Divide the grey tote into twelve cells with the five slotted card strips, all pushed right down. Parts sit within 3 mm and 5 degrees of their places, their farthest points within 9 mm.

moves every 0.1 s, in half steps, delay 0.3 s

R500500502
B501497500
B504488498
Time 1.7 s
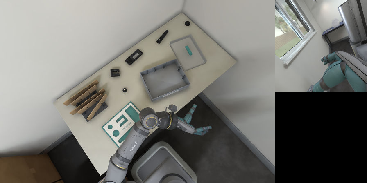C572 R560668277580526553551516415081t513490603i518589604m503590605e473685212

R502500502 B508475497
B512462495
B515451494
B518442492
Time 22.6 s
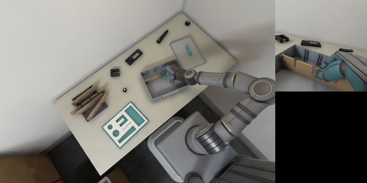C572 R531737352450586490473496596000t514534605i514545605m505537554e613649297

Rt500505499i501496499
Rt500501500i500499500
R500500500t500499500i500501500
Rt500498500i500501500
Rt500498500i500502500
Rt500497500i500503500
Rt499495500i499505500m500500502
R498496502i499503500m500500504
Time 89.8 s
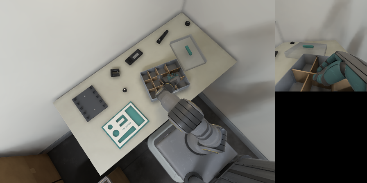C572 R545731350482570569597500524004t513528605i513550605m505538558e535633273

R494426498516500503500i500508500m500500501
R494446498512500503500m500499503
R494464500508500502500
hold
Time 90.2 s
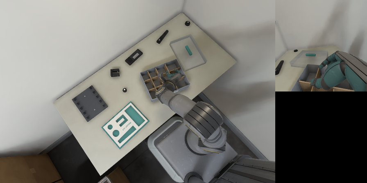C572 R543717350481563575597500525022t513516605i513563605m505538560e546625268

R498494502
R500498502502500500500
hold
hold
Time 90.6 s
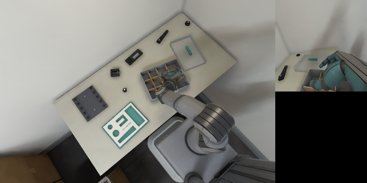C572 R542711350480559578597500525025t513514605i513565605m505537563e552623266

hold
hold
hold
hold
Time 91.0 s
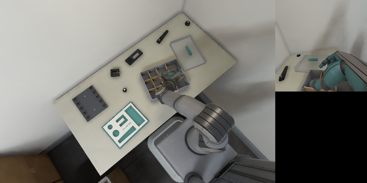C572 R542710350480559579597500525025t513514605i513565605m505537563e552623266

hold
hold
hold
hold
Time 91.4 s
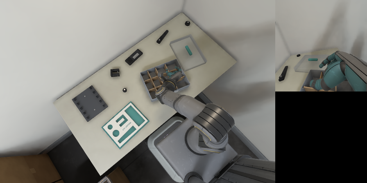C572 R542711350480559579597500525025t513514605i513565605m505537563e552623266

hold
hold
hold
hold
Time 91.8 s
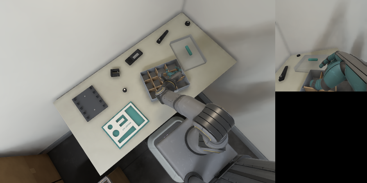C572 R542711350480559579597500525025t513514605i513565605m505537563e552623266

done
